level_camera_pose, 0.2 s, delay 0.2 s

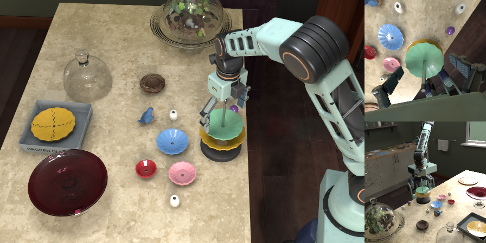R 118 1011 866, 0 100 0, 76 0 65, 134. Base. Camera 1143, 0 77 64, 100 0 0
R530753466500600500576500565134 B500500500

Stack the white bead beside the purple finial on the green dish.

R533752484500600500576500565091
